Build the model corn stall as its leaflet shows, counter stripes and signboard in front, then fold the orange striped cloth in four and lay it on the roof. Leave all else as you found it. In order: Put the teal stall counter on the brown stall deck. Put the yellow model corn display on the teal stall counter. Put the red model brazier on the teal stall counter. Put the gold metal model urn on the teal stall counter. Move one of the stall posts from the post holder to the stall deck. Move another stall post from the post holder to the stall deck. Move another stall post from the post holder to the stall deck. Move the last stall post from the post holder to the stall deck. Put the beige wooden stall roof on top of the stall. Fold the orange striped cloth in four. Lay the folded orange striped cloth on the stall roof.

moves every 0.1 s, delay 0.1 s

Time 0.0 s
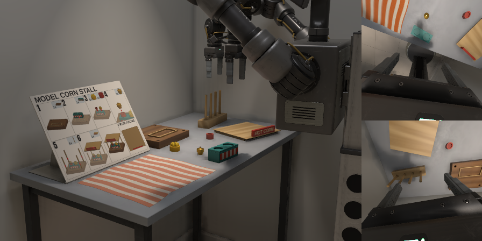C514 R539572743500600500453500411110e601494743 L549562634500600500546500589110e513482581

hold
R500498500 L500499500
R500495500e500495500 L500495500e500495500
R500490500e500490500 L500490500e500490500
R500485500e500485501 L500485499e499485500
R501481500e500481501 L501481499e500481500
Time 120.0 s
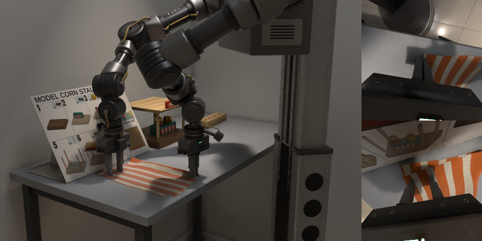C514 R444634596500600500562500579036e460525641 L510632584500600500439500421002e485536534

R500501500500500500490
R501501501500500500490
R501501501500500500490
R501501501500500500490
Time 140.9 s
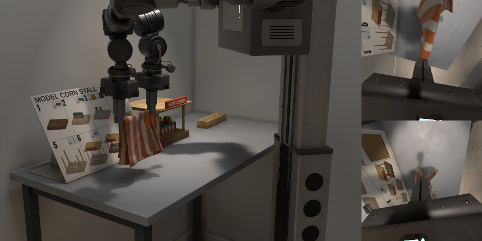C514 R474583606495600500586504450002e450487652 L453582570494600501586506450002e472490517

R471469504502482506500e502468511 L495466492501482505500e502469492
R469469504501482506500e503470514 L495468493501482505500e503472493
R468468503501482505500 L494468495501482506500e504468496
R468468501502482506500 L494468496501481506500e504468501
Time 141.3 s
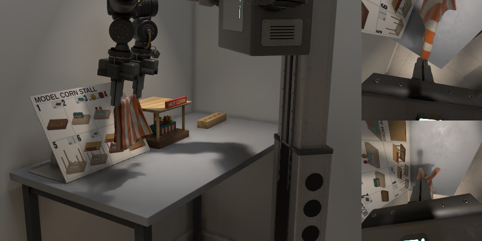C514 R462570608487599499596512474002e451473656 L451568567486599500596513474002e473478513

R468468500502481506500 L495468496501481506500e505469502
R468468499501481506500 L495468497501482505500e506467505
R468468499501482506500 L495469497501482505500e507467507
R468468498501483506500 L494469499501482506500e508467509
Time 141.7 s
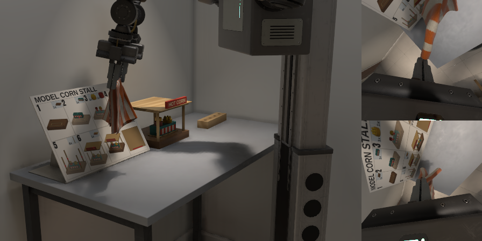C514 R448556607479598497598521500002e453462662 L448555566478598497598522500002e475465514

R471470498501484505500 L495473500501484505500e509469510
R475474497501486505500 L496477500501486504500e507476510
R482481497501489504500 L497483500500489503500
R488487498501493503500 L498489499500493502500
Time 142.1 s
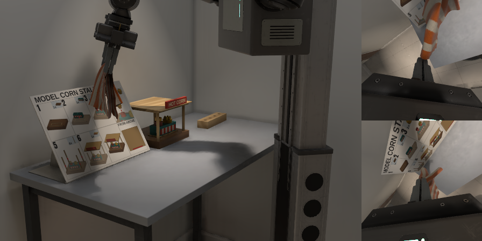C514 R437544606473596493593528523002e456454667 L446544566472596492593529523002e479451518

R493492499500496502500 L498493500500496501500e503493503
R495495499500498501500 L499496500500497501500e503492504
L500498500e502495503
Le501497501
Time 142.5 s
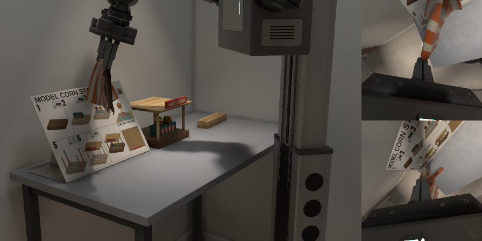C514 R434542606472596492592529527002e456453668 L446542566471595491591530528002e479449519

hold
hold
hold
hold
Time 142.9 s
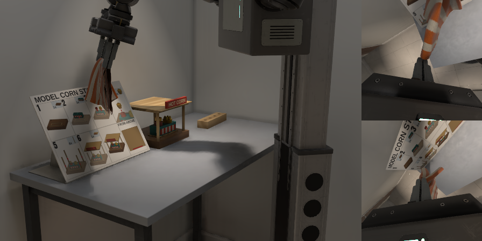C514 R434542606472596492592529527002e456452668 L446542566471595491591530528002e480448520

hold
hold
hold
B500500499
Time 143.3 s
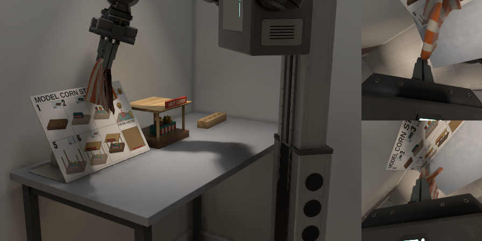C514 R434542606472596492592529527002e456452668 L446542566471595491591530528002e480448520

B500500493
B501500483
B502500472
R500500503 L500499503 B502500461
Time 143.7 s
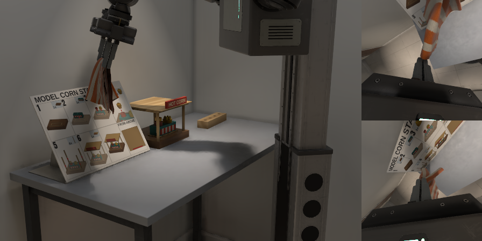C514 R435542610472596493593529524002e458452670 L445542569471595492592530525002e478448521

B503500451
R500500503 B503500443
L500500501 B504500436
B504500430
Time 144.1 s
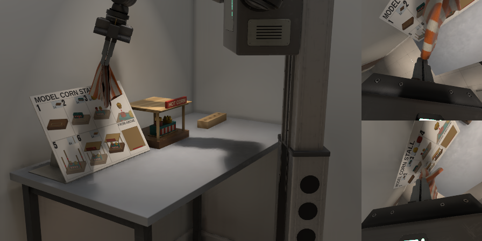C514 R437542631471596497595529510002e468452685 L441542589470595497595530511002e467448535

B505500424
L501500501500501500500 B505500421
R501500502 B505500419
B504500419
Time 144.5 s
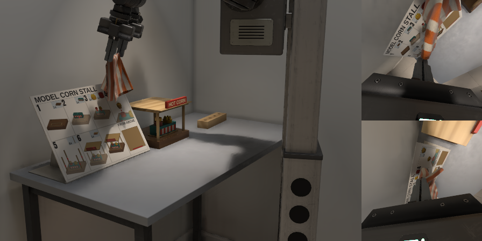C514 R447542665471596504595529485002e494453711 L440542623470595505594530485002e451448567

L501499500 B504500420
B505500422
B505500425
B504500431
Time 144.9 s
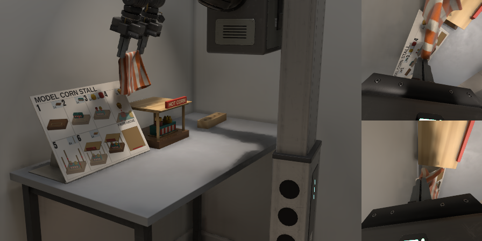C514 R462542689473596510590529466002e513453723 L447542650472595511589530466002e446448589

B503500438
R500499499 B503500448
L500499498 B503500456
B502500466
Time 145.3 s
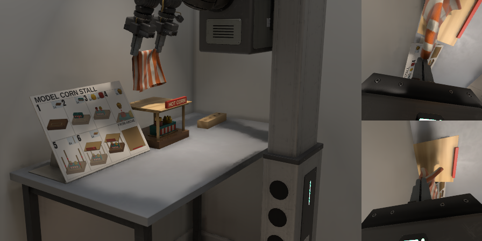C514 R478542707475596515582529451002e536453732 L457542671474595515582530451002e445448612

R498500498 L498500497 B501500476
B501500488
L499500498500499500500
hold
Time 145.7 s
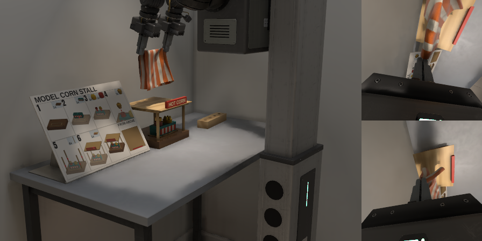C514 R484542712476596516579529446002e546453734 L461542677475595517579530447002e446448621

hold
hold
hold
hold
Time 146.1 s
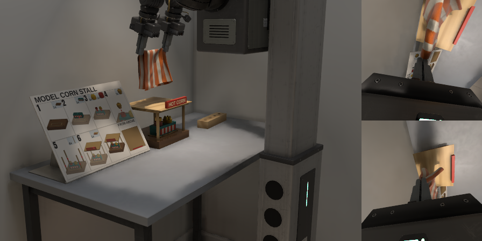C514 R484542711476596516579529446002e545453734 L460542677475595517579530447002e446448621

hold
hold
hold
hold
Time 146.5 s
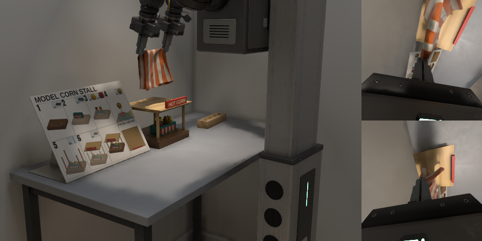C514 R484542711476596516579529446002e545453734 L460542677475595517580530447002e446448621

hold
hold
hold
hold
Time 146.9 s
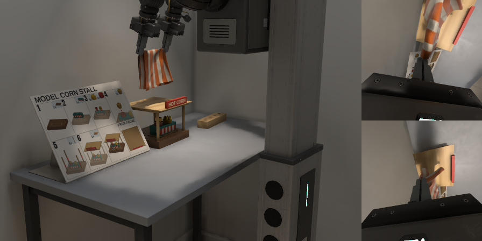C514 R484542711476596516579529446002e545453734 L460542677475595517580530447002e446448621

hold
hold
hold
hold
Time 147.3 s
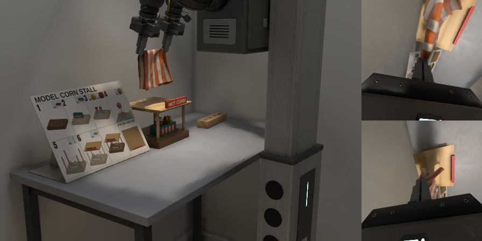C514 R484542711476596516579529446002e545453734 L460542677475595517580530447002e446448621

R493504507 L493504507
R484509515 L484509515
R474516524 L474516524
R468519531 L467519531
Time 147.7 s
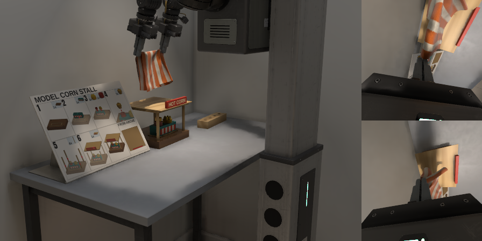C514 R480544715476596516579529446002e544455734 L456544680475595516579530447002e446450622

R464520534 L464520534
R464518534e482518493 L464518534e506521515
R470515529e483515491 L470515529e508518515
R478512522e486512492 L477512522e508516514
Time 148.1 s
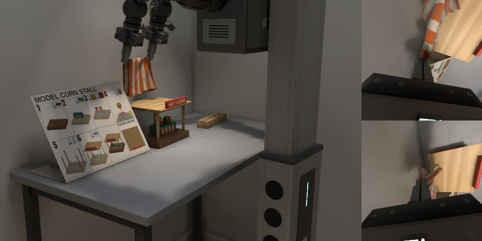C514 R465552729477596516579528446002e538463732 L442552694475596516580529447002e446460628

R491513510500500500500 L491513510500500499500
R504515500499500498500 L504515500499500498500
R516519490498500497500 L516519490499500498500
R522520485498500497500 L523520485498500498500
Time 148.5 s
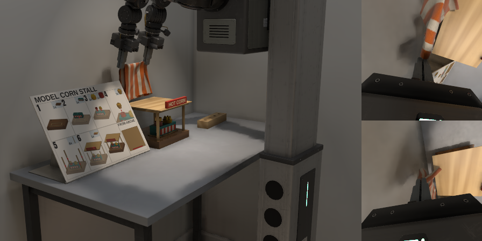C514 R463558732478597515580526446002e534468731 L439558697477596515580527447002e448466631

R526522482498500497500 L526522482497500497500
R526523483498500496500 L526523482497500496500
R526526483497500495500 L526526482497500495500
R525528482496501494500 L525528482496500494500e497514500
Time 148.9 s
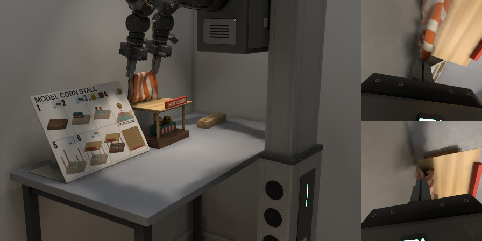C514 R473567725483598512581521445002e537472734 L450568690482598511581522446002e446470631

R525529482496500494500 L524529483496500494500
R526529483496500494500 L525529483496500494500
R526528484496500494500e501516502 L526528483496500494500
R525527483496500494500e500516501 L525526483496500494500
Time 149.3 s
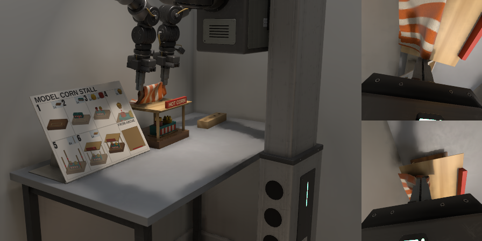C514 R484580718491599506582511444002e538479736 L460580683490599506583512445002e446478631

R522523484496500495500e501514502 L523523484497500495500
R520520486497500496500 L520520486497500495500
R515514489498500497500 L515515490498500496500
R513512491498500497500 L512512491498500497500
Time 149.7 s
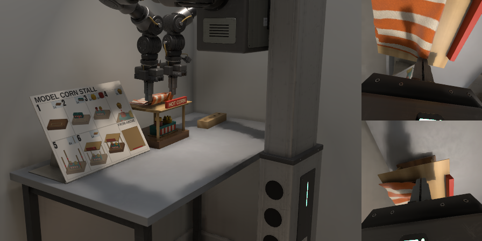C514 R493589712498600501583503444002e538485736 L469589677497600502583503445002e445485632

R508507495 L508506494
R505504497499500499500 L505504496499500499500
R502501499
R501500499500500499500
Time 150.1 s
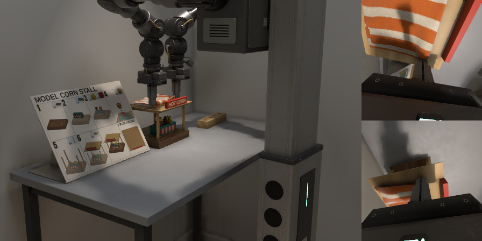C514 R496592710500600500583500444002e539488737 L472592675499600500583501445002e445488632

hold
R500500500
hold
hold
hold
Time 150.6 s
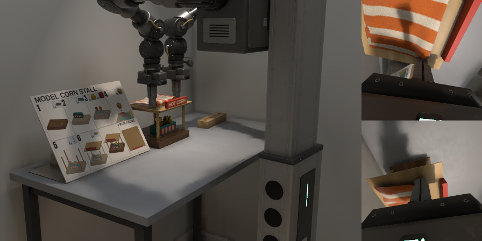C514 R496592710501600500583499444002e538488737 L472592675499600500583501445002e445488632

R500500500500500500528 L500500500500500500528
hold
hold
hold
hold
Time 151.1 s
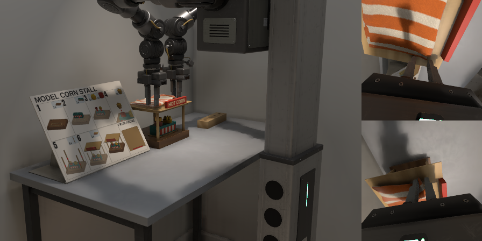C514 R496592710501600500583499444023e538488737 L472592675499600500583501445030e445488632

hold
R501493499 L502493498
R504480498 L504480497
R509467497500500500530 L506467493500500500530
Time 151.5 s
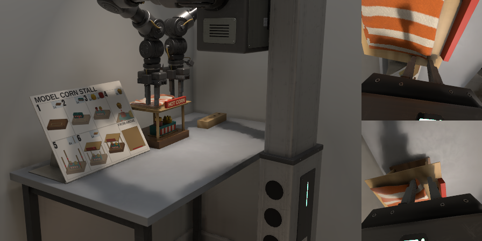C514 R496591710501600500583499444030e539488737 L472591675499600500583500445030e445488632

R515459496 L509459488e495467493
R519457496e517465508 L510456484
R522458497500500500500 L510457481
R519465497 L509465483
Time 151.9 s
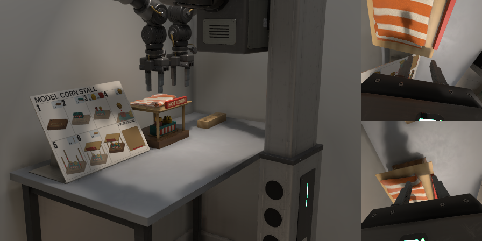C514 R501576708500600500583500444059e544476740 L475576671499600501583501445051e443476629

R513475498 L507476488
R508484499 L504485492
R505491500 L502491495
R503496500 L501495498
